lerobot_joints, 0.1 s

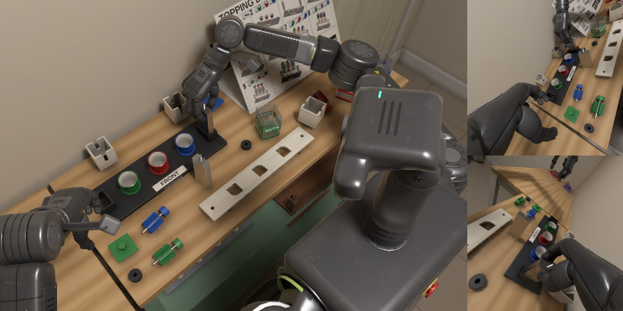R joints 91 24 -74 68 110 -76 -50, 558 -45 109, -1 2 -100, -4 100 3, 11, tips 15 33 124, 24 59 125, 7 59 124, -10 43 56, -22 41 51. L joints 113 85 -79 116 104 -77 1, 399 340 216, -1 0 -100, -84 55 0, 57, tips 15 -11 124, 24 -82 125, 6 -83 125, -10 -40 66, -22 -39 59. Torso joints 229. Base. Camera -15 331 905, 43 -36 -83, -65 -76 -1
{"right_j1.pos": 91.2, "right_j2.pos": 24.2, "right_j3.pos": -74.3, "right_j4.pos": 67.8, "right_j5.pos": 110.5, "right_j6.pos": -76.3, "right_j7.pos": -50.5, "right_grip.pos": 11, "right_thumb_x.pos": 15.4, "right_thumb_y.pos": 32.9, "right_thumb_z.pos": 123.7, "right_index_x.pos": 23.7, "right_index_y.pos": 58.9, "right_index_z.pos": 124.8, "right_middle_x.pos": 7.0, "right_middle_y.pos": 58.8, "right_middle_z.pos": 124.3, "right_ring_x.pos": -9.8, "right_ring_y.pos": 42.7, "right_ring_z.pos": 55.6, "right_little_x.pos": -21.7, "right_little_y.pos": 41.4, "right_little_z.pos": 51.0, "left_j1.pos": 113.1, "left_j2.pos": 84.8, "left_j3.pos": -79.3, "left_j4.pos": 115.9, "left_j5.pos": 104.1, "left_j6.pos": -77.5, "left_j7.pos": 1.1, "left_grip.pos": 59, "left_thumb_x.pos": 15.4, "left_thumb_y.pos": -10.9, "left_thumb_z.pos": 124.4, "left_index_x.pos": 23.9, "left_index_y.pos": -82.2, "left_index_z.pos": 125.1, "left_middle_x.pos": 6.0, "left_middle_y.pos": -83.0, "left_middle_z.pos": 125.4, "left_ring_x.pos": -9.8, "left_ring_y.pos": -39.9, "left_ring_z.pos": 65.8, "left_little_x.pos": -21.5, "left_little_y.pos": -38.8, "left_little_z.pos": 59.5, "t1.pos": 229.2, "forward.pos": 0.0, "left.pos": 0.0, "turn_left.pos": 0.0}

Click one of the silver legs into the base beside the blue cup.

{"right_j1.pos": 92.1, "right_j2.pos": 24.2, "right_j3.pos": -75.1, "right_j4.pos": 67.6, "right_j5.pos": 111.3, "right_j6.pos": -76.8, "right_j7.pos": -50.4, "right_grip.pos": 0, "right_thumb_x.pos": 22.1, "right_thumb_y.pos": 78.9, "right_thumb_z.pos": 95.6, "right_index_x.pos": 19.1, "right_index_y.pos": 34.5, "right_index_z.pos": 113.0, "right_middle_x.pos": 4.5, "right_middle_y.pos": 34.9, "right_middle_z.pos": 110.3, "right_ring_x.pos": -10.0, "right_ring_y.pos": 42.5, "right_ring_z.pos": 55.5, "right_little_x.pos": -21.4, "right_little_y.pos": 41.4, "right_little_z.pos": 51.1, "left_j1.pos": 113.2, "left_j2.pos": 84.7, "left_j3.pos": -79.3, "left_j4.pos": 115.9, "left_j5.pos": 104.2, "left_j6.pos": -77.6, "left_j7.pos": 1.1, "left_grip.pos": 59, "left_thumb_x.pos": 15.3, "left_thumb_y.pos": -11.1, "left_thumb_z.pos": 124.4, "left_index_x.pos": 23.9, "left_index_y.pos": -82.2, "left_index_z.pos": 125.0, "left_middle_x.pos": 5.9, "left_middle_y.pos": -83.1, "left_middle_z.pos": 125.4, "left_ring_x.pos": -9.9, "left_ring_y.pos": -39.8, "left_ring_z.pos": 65.7, "left_little_x.pos": -21.3, "left_little_y.pos": -38.8, "left_little_z.pos": 59.6, "t1.pos": 229.1, "forward.pos": 0.0, "left.pos": -0.1, "turn_left.pos": 0.0}
